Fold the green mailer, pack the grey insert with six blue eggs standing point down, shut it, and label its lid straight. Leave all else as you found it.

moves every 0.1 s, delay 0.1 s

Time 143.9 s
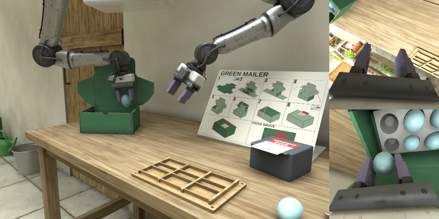C511 R456541520504600504400504509042e373487528 L512529457446584504569547444052e607447458

R497511502501500502500 L524510441522458491500
R499505500 L524510441522458490500e498498483
L524510442521458490500e496502484
R501500500 L524510441519457490500e493507488
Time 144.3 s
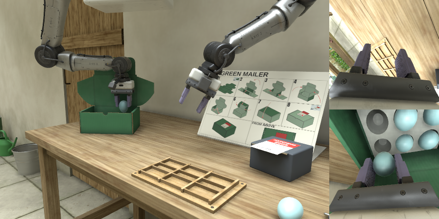C511 R454546522501600505400500509042e374488528 L522533431457590502590543513052e606446451

L523511442517456490500e491512490
L523511442515455490500
L524511441513454490500
L524511441512454491500
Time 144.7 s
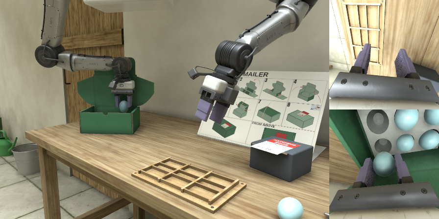C511 R455546522501600505400500509042e374488528 L532538405470595501563520575052e601452446

L524512441511454491500
L524512441510454491500
L524512441507453491500
L524513440505452491500
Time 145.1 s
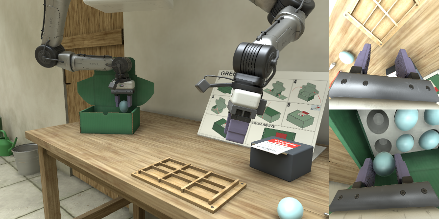C511 R455546522501600505400500509042e374488528 L543543379482598500500500600052e591463439

L524513442504453490500e465519469
L522513444503455490500e462515464
L519510452502463492500
L514508467501474494500
